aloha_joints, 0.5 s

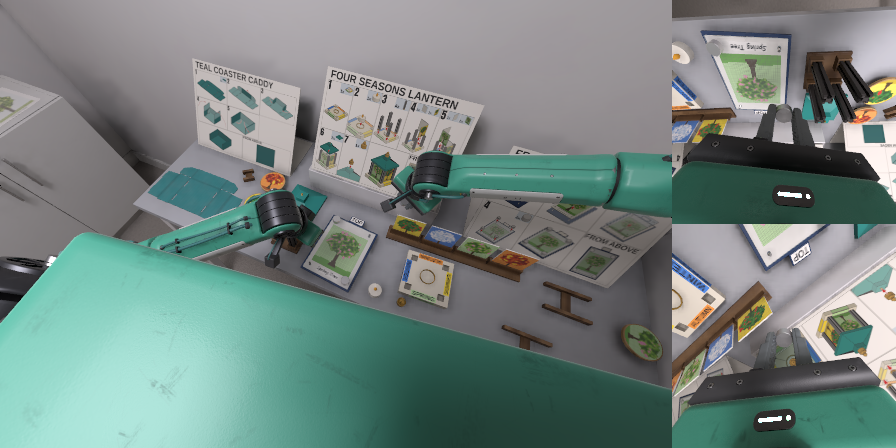R joints 84 27 -111 106 -124 62 -55, 571 -54 175, 34 10 -94, 50 82 27, 24. L joints 16 41 -47 133 25 -93 39, 419 174 159, 35 -7 -93, 35 93 6, 24. Torso joints 778. Base. Camera 120 18 772, 48 13 -87, 26 -97 0
[0.272, 0.717, -0.823, 2.319, 0.428, -1.621, 0.677, 0.22, 1.458, 0.468, -1.938, 1.846, -2.171, 1.075, -0.966, 0.22, 0.778, 0.000, 0.000, 0.000]

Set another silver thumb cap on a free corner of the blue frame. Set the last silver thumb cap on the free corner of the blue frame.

[0.112, 0.475, -0.604, 2.186, 0.437, -1.896, 1.323, 0.00, 1.524, 0.256, -1.997, 1.695, -1.746, 1.124, -1.894, 0.01, 0.778, 0.000, 0.000, 0.000]
